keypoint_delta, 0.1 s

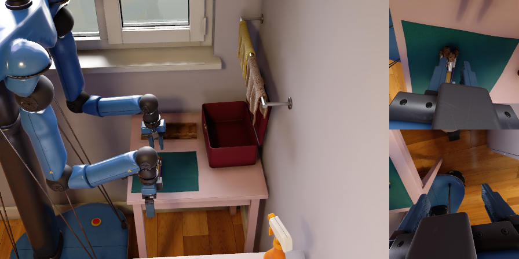R -157 1348 1147, 0 100 0, 5 0 -100, 94. L -156 1385 1482, 9 100 -1, 100 -9 2, 27. Base. Camera 1468, 0 66 75, 100 0 0

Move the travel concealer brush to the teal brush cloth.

R500500500 L493498549513496500505501501 B500500500
